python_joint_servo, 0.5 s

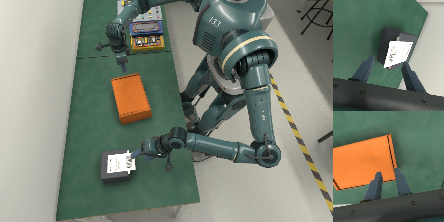R joints 66 27 -67 96 -110 102 -120, 467 -100 164, 0 2 -100, 5 -100 -2, 28. L joints -2 57 -10 117 -142 54 -65, 479 342 110, 69 -10 -72, 71 -10 69, 60. Torso joints 443. Base. Camera 454 647 952, -14 -50 -86, -97 26 0
right.servo_j([1.160, 0.477, -1.174, 1.675, -1.912, 1.779, -2.102])
right.gripper.move(0.028)
left.servo_j([-0.043, 0.993, -0.169, 2.041, -2.471, 0.937, -1.140])
left.gripper.move(0.060)
torso.move(0.443)
base.move(0.000, 0.000, 0.000)

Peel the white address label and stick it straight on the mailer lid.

right.servo_j([1.160, 0.478, -1.173, 1.677, -1.912, 1.779, -2.102])
left.servo_j([0.113, 0.917, -0.271, 1.908, -2.473, 0.943, -1.207])
